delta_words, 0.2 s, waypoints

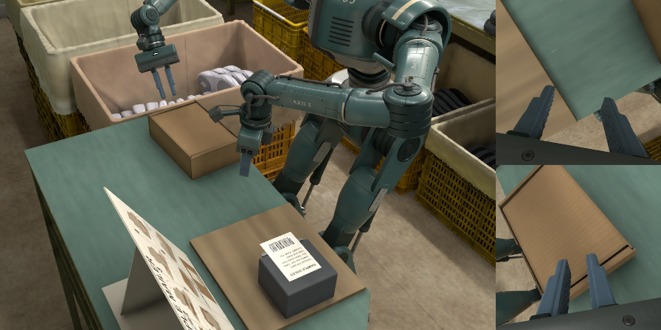R -201 838 1360, 30 79 -54, -95 23 -20, 19. L 16 820 1039, -10 99 9, 20 -7 98, 52. Base. Camera 966, 1 62 78, 100 -2 0

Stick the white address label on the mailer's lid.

R left 10 down 2 near 10 ccw 11 tipleft 7 close 7 L right 14 up 2 near 40 tipnear 8 ccw 9 tipright 3 B500500500
